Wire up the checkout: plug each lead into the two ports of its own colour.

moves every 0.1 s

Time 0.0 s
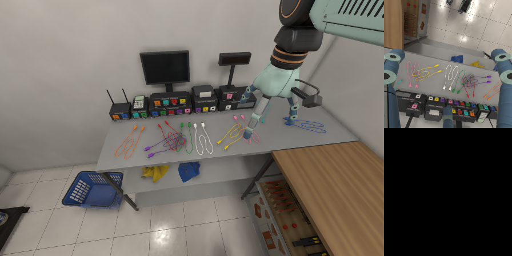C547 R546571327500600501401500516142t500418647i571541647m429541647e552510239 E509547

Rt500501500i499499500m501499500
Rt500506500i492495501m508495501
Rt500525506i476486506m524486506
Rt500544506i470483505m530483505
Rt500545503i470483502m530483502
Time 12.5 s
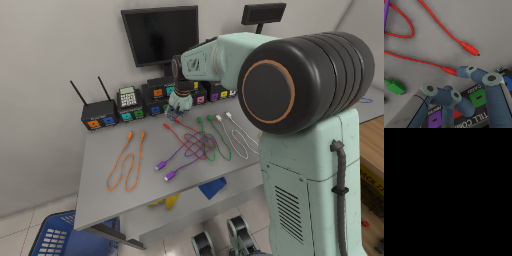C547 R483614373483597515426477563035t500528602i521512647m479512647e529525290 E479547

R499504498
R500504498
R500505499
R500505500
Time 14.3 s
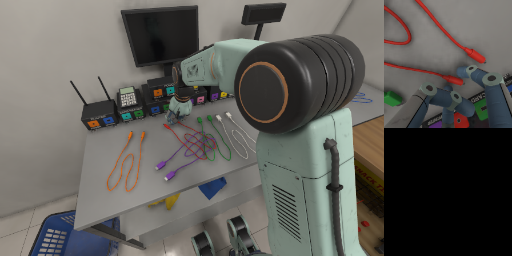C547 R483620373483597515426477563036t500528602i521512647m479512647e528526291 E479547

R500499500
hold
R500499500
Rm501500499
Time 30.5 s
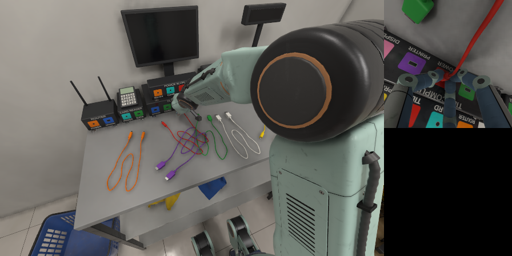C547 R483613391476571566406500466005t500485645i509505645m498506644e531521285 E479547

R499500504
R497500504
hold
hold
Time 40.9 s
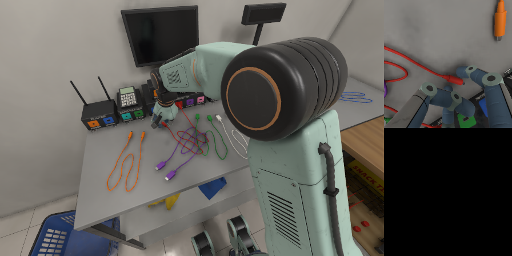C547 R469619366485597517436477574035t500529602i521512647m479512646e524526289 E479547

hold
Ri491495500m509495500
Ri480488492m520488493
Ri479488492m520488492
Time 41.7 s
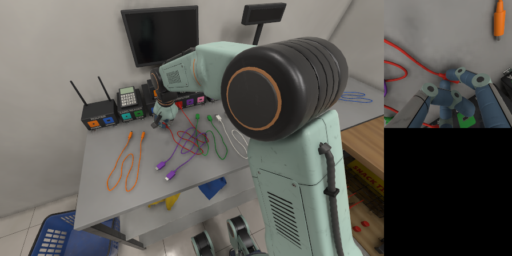C547 R469619366485597517436477574016t500529602i510498643m490499644e524526289 E479547

Ri478498487m522497487
hold
hold
hold
R500493500
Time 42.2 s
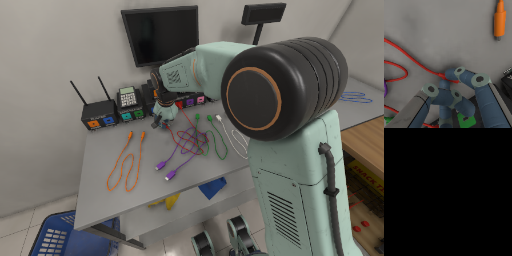C547 R469619366485597517436478574016t500529602i510498643m491499643e524526289 E479547

R502483502500501500500
R511470507501506500500
R521461513501511501500
R533460519501515501500
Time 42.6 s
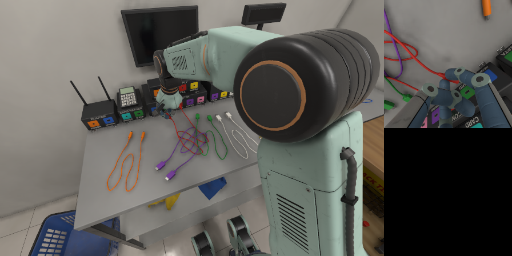C547 R476605370486597520445476580016t500529602i510498643m491499643e527524286 E479547

R541464525501517501500
R542469529502517500500
R536473531502516500500
R520486531501511500500
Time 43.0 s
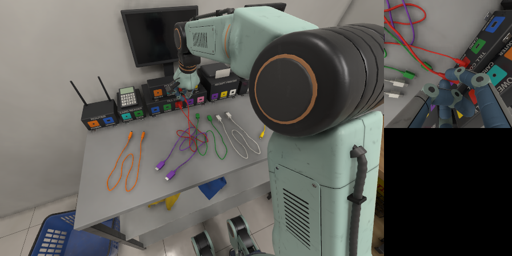C547 R492592383490597524466474590016t500529602i510498643m491499643e531523287 E479547

R506498530501506500500
R498504523
R496504514
R497502507
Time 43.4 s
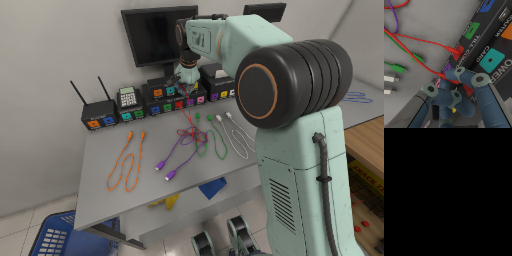C547 R492593391491596525469474591016t500529602i510498643m491499643e529528295 E479547

hold
hold
hold
hold
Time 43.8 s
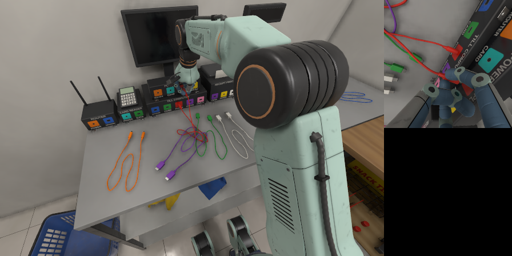C547 R492593391491596525469473591016t500528602i510498643m491499643e529529295 E479547

hold
hold
hold
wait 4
R499502504499500500500
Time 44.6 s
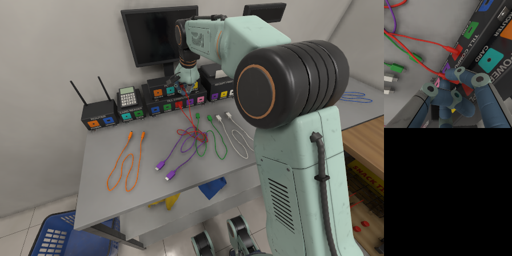C547 R492593391491596525469473591016t500529602i510498643m491499643e529529295 E479547

R498503508499499500500
R498502509
R498501507
R498500505
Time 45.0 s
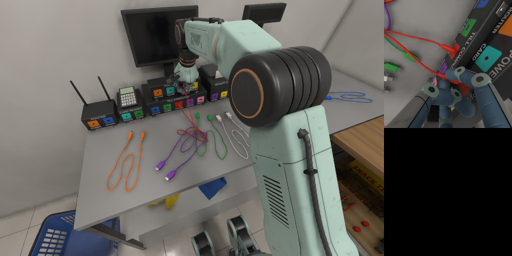C547 R491594394491597524468474591016t500529602i510498643m491499643e528532298 E479547

R498500505
R499500504
R499500504
R499499504
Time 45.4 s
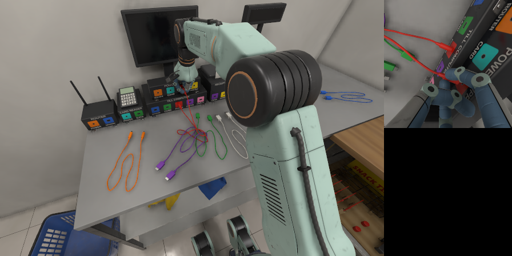C547 R490594396491597524468474591016t500529602i510498643m491499643e527534300 E479547

R498498503
R498498503501500500500
R499498503502500500500
R499499503
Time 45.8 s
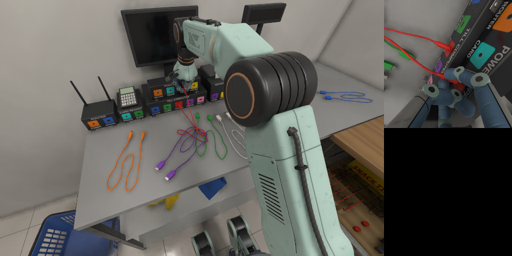C547 R490594397491596525468473591016t500528602i510496643m490497643e527534301 E479547

hold
hold
hold
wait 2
R499499502
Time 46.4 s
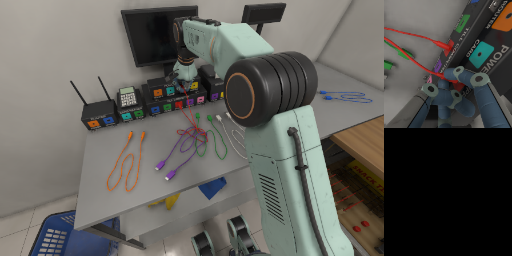C547 R490594397491596525468473591017t500529602i510496643m490497643e527534301 E479547

R498498502501500501500
hold
R498500502
R498501503501500500500
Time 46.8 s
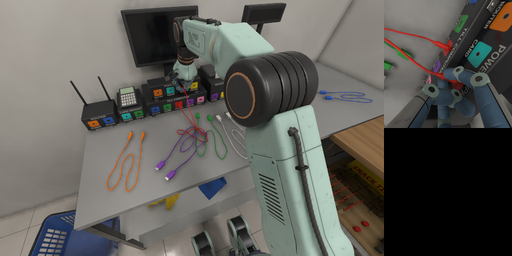C547 R489593398491596526469472591017t500528602i510496643m490496643e527534301 E479547

R500501504
R501500504501500501500
R501499503
R500499503502500500500
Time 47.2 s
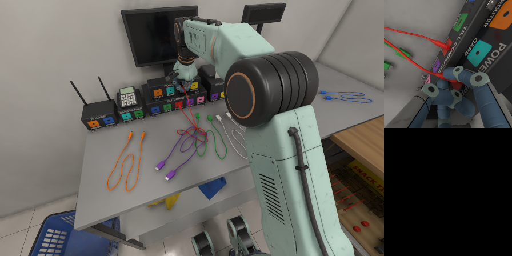C547 R489593398490596527469472591018t500529602i510495642m490495643e527534301 E479547

R498499502
R497499502
R497500502
hold
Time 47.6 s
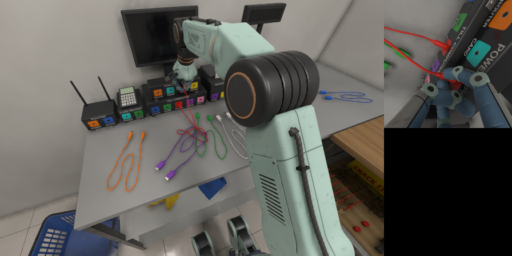C547 R489593398491596528469471590018t500529602i510494642m490494642e527534301 E479547

R500501503
R500500503501500501500
R500500503502500501500
R500499502504500502500
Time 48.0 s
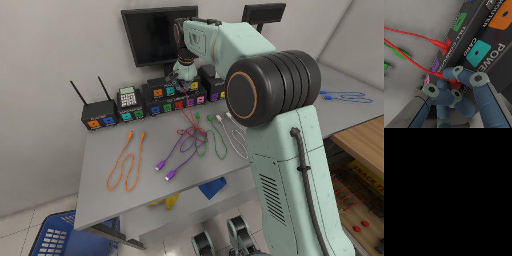C547 R489593398490595528469470590018t500529602i510494642m490494642e527533300 E479547

R500499501506500502500
R500499500506500502500
R500500499505500502500
hold
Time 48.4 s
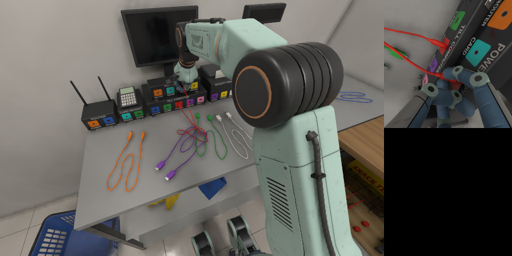C547 R489593398487593535470463588018t500529602i510494642m490495642e529529296 E479547

R500499500
R499499501501500500500
hold
hold
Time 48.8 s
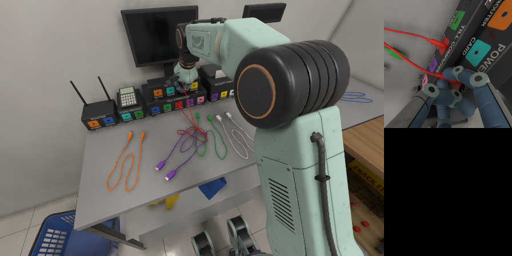C547 R489593398487592536470462587018t500528602i510494642m490495643e529529295 E479547

R500499501i499503499m501503499
Ri512507499m488507499
hold
Ri512508499m488507498
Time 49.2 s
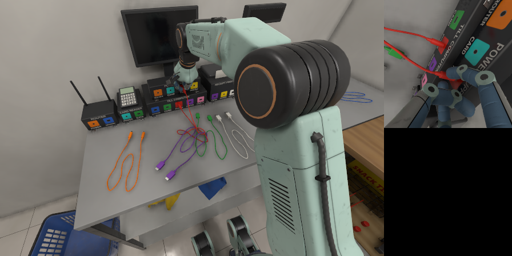C547 R489593398487592537470461587025t500529602i517499641m484499641e529529295 E479547

Ri509511503m490511503
Ri503510505m496510505
Ri500507505m500508505
Ri498504503
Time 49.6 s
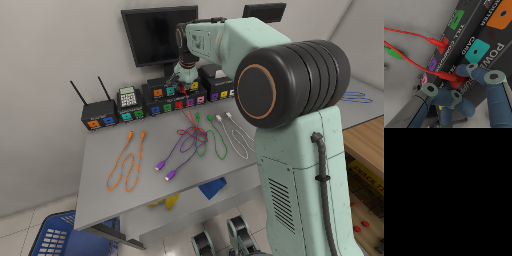C547 R489593398487592537470461587038t500529602i524510645m476511645e529529295 E479547

Ri496504502
Ri495505502m501500501
Ri495506501
Ri496507500
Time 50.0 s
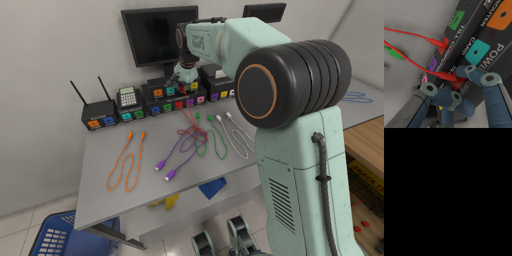C547 R489593398487592537470461587035t500529602i520511648m478512647e529528295 E479547

R500500500t500488520i499500499m503500500
R501496499500499500500t500455542
R501493497500497498500
R502492495500490494500t500462524
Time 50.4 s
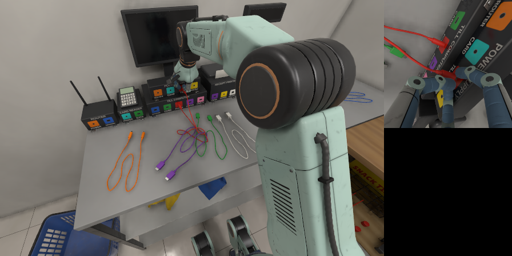C547 R490592397487592537468461586017t500505633i519512647m480512647e529528294 E479547

R501494496500483490500
R500495496501478487500t500492503
R500495496502476485500
R501495495503476485500
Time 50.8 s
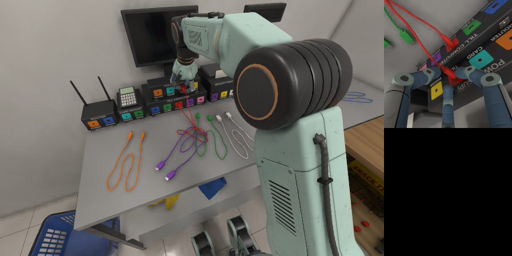C547 R490589395494593535436469571029t500478647i519511647m481512647e528528294 E479547

R501496495505476486500
R500497494507475487500
R501498493508475488500
R501499492509476489500
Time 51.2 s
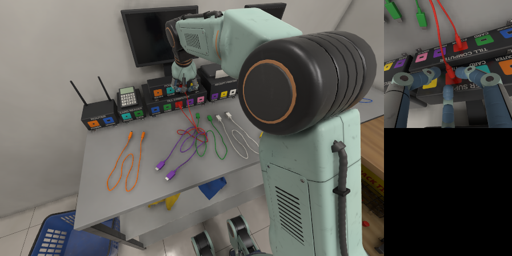C547 R491588393498590543410479539029t500478647i519511647m481512647e529524288 E479547

R501500492510476490500
R500502493512475491500
R500504495513475492500
R500505497513476493500
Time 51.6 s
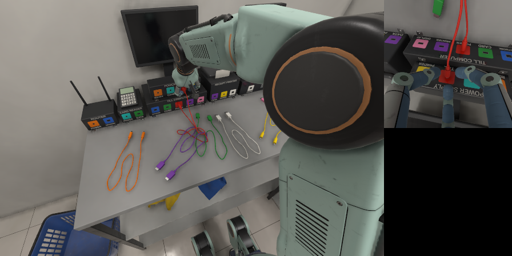C547 R491588391492582556401490501029t500478647i519511647m481512647e533518280 E479547

R500506500512477495500
R500505502511480497500
R500504503509484498500
R500503502507489499500
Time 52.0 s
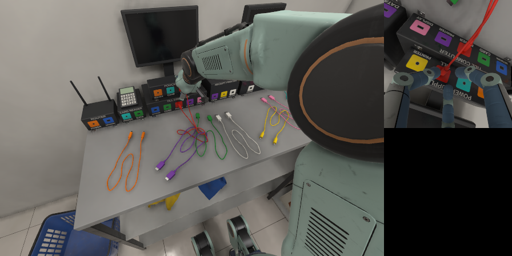C547 R490590392479573565404498471029t500478647i519511647m481512647e536516276 E479547

R500502501504494500500
R500501501502497500500
hold
R500500500
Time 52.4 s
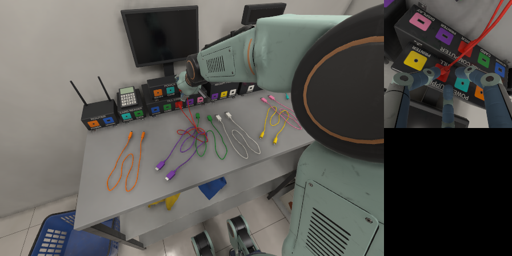C547 R490590392475570567406500465029t500478647i519511647m481512647e537516275 E479547

hold
R500500500
R499503502
R498506505
R498508506
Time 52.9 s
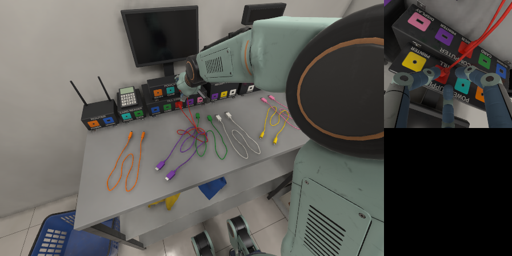C547 R489592393475570566406500465029t500478647i519511647m481512647e536517276 E479547

R498507506
R498505506
R498504505
hold
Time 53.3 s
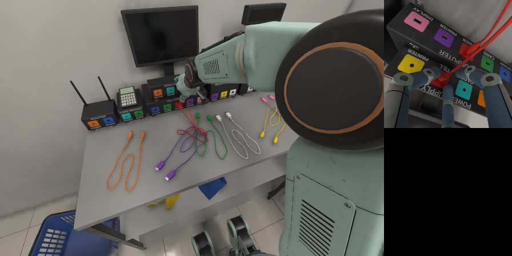C547 R489594396475570566406500465029t500478647i519511647m481512647e535518279 E479547

hold
R500500500
hold
Rt500506500i496497500m504497500
hold
Rt500506500i496497500m504497500
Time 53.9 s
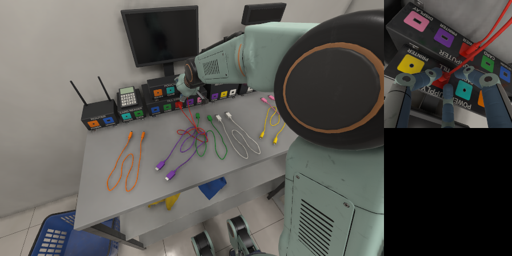C547 R489594396475570566406500465022t500482647i517510647m483510647e535518280 E479547

Rt500506500i495497500m504497500
Rt500500499i495497500m504498500
Ri495497500m505498500
Ri495497500m505498500
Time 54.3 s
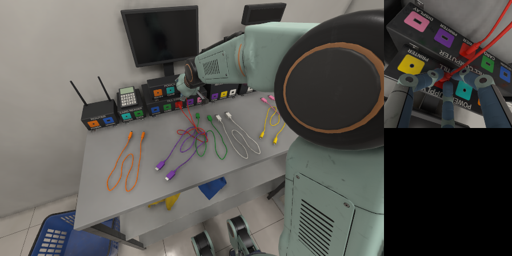C547 R489594396475570566406500465014t500483647i512507647m487507647e535518279 E479547

Ri499500500m505497500
Rt500499500i500500499m505497500
Rm505497500
Rt500504498i491495496m506496496
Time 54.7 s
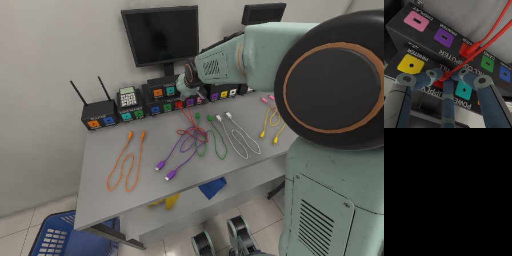C547 R489594396475570566406500465012t500482646i511507647m492505647e535518279 E479547

Rt500515493i479488487m518489486
Rt500523488i471483478m526484477
Rt500523487
hold
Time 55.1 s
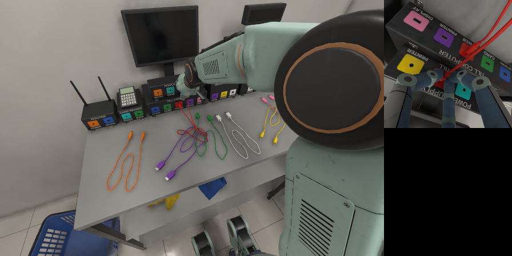C547 R489594396475570566406500465004t500484646i507505645m496505645e535518280 E479547

Rt500522487i475483479m524484478
Rt500522487i475482478
hold
Rt500523487i474482477m525483477
Rt500523486i473481476m525483476
Rt500524486m526482475
Ri472480475
Rt500524485m527482474
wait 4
R499500502
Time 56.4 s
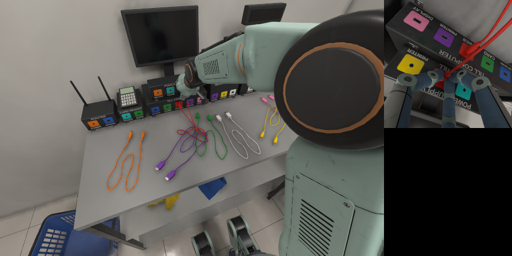C547 R489594396475570566406500465004t500485645i507505646m497505645e535518280 E479547

R499500504i473479474
R498499505
R498499506
R497499506
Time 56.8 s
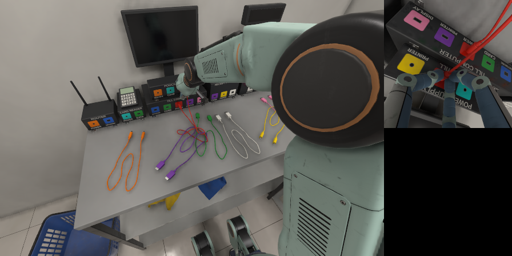C547 R488594397475571566406500465004t500485645i508505646m498505644e534519281 E479547

R496499506
R496499506
R498498506
R499499507t500524487i470480473
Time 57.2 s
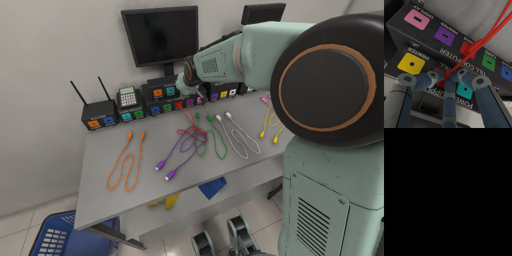C547 R488594397475571566406500465004t500485645i509504646m499505644e534519281 E479547

R500501507
R498502506
R496503505
R495502505
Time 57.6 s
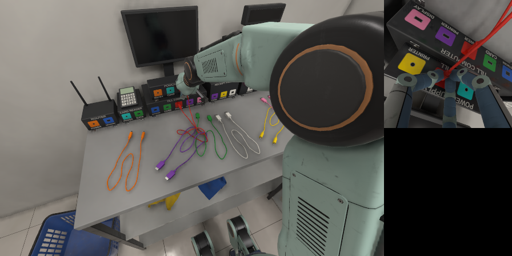C547 R488594397475571566406500465004t500485645i509504646m500505644e534519281 E479547

R495500505
R496499506
R497499506
R498500507i468482472m522483477
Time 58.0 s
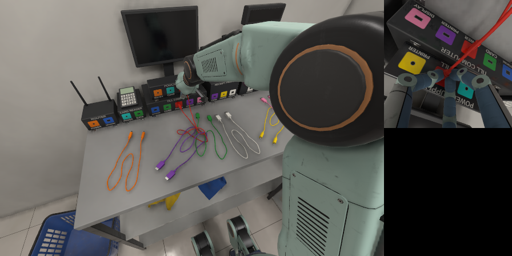C547 R488593397475571566406500465004t500485645i510503646m501504643e534519281 E479547

R499502507
R498502506
R496502505
hold
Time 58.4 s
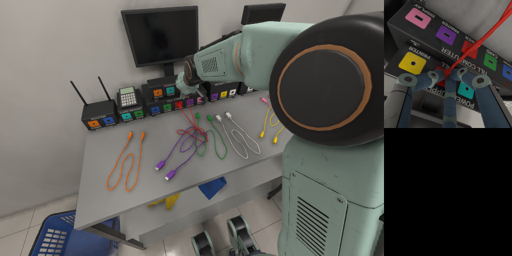C547 R488593398475571566406500465004t500485645i511504646m501504643e534519281 E479547

Rt500523487i466482472
hold
hold
R495502505t500526484i462481464m525481472
Rt500527482i461480462m526480470
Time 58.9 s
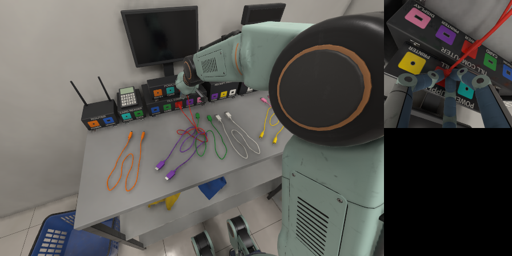C547 R488594398475571566406500465004t500485645i510504646m501504643e534519281 E479547

R496501506
R497500506i462480463
R499502506t500526483
R499503506
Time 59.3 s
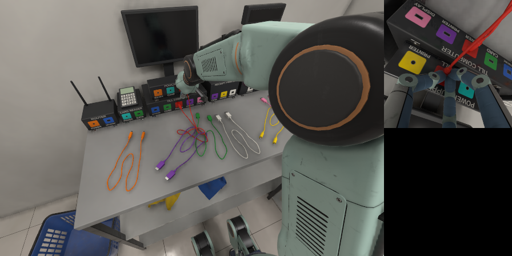C547 R488593398475571566406500465002t500488643i511503646m502503642e534519282 E479547

R498504506
R497505506
R495504505
R495503505
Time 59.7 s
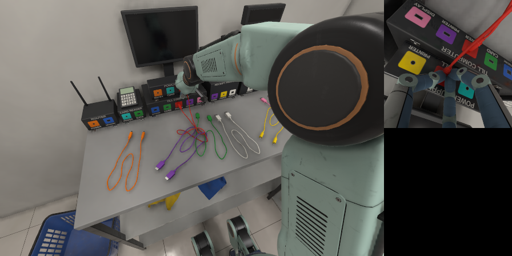C547 R488593398475571566406500465002t500487644i511503646m502503642e534519282 E479547

R496503506
R497503506
hold
hold
R496503506
